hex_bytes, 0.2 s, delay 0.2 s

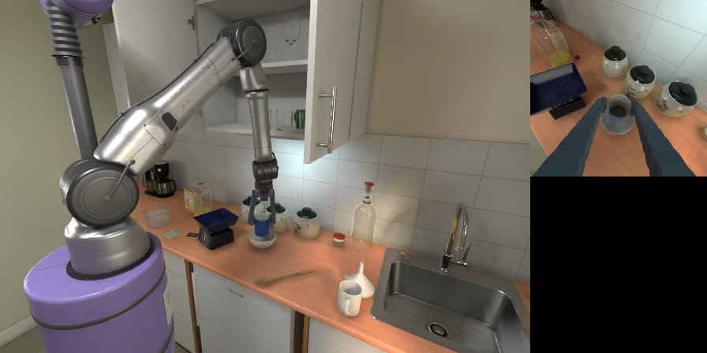R -19 598 1155, -4 82 57, 100 0 7, 79. Camera 1652, 0 30 95, 100 0 0

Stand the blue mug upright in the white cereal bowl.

7568058E8800800800A55
